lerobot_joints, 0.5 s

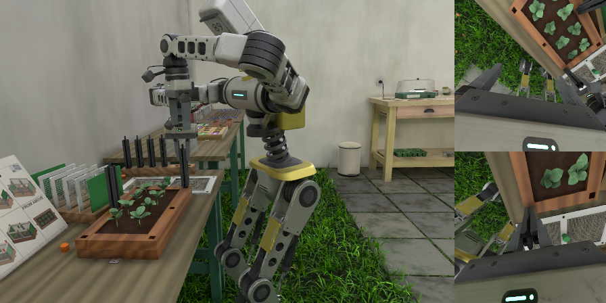R joints 90 33 -91 127 -91 89 35, 310 -80 173, 0 0 -100, 86 -51 1, 26. L joints 117 42 -92 110 -66 98 -110, 376 146 333, 0 0 -100, 0 -100 0, 110. Torso joints 396. Base. Camera 627 1017 457, -40 -89 -23, -91 42 -5
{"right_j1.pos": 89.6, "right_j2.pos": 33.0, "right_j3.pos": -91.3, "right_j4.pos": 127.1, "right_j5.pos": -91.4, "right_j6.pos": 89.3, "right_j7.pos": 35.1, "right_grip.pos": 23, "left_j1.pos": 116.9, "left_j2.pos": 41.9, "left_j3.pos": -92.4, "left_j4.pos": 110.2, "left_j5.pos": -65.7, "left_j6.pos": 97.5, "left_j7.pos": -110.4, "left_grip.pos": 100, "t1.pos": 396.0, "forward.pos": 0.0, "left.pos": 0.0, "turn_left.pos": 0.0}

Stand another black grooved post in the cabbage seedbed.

{"right_j1.pos": 86.9, "right_j2.pos": 33.1, "right_j3.pos": -93.6, "right_j4.pos": 126.6, "right_j5.pos": -95.3, "right_j6.pos": 87.5, "right_j7.pos": 34.6, "right_grip.pos": 1, "left_j1.pos": 116.8, "left_j2.pos": 41.8, "left_j3.pos": -92.4, "left_j4.pos": 109.8, "left_j5.pos": -65.7, "left_j6.pos": 97.7, "left_j7.pos": -110.7, "left_grip.pos": 100, "t1.pos": 394.9, "forward.pos": 0.0, "left.pos": 0.0, "turn_left.pos": 0.0}
